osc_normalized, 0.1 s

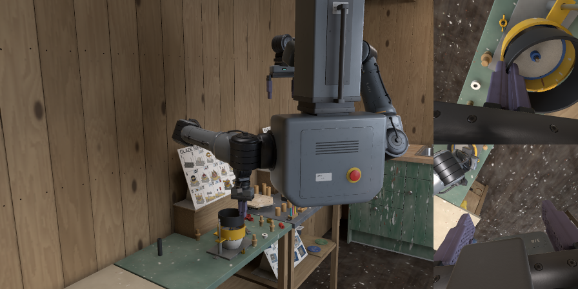R 392 5 693, 0 0 -100, 0 -100 0, 94. L 437 166 170, 0 0 -100, 52 86 0, 4. Base. Camera -1065 506 774, 97 -15 -18, -16 -99 -2

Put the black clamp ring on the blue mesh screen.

[0.000, 0.000, 0.000, 0.000, 0.000, 0.000, -1.00, 0.001, 0.002, -0.032, 0.000, 0.000, 0.000, 1.00, 0.000, 0.000, 0.000]
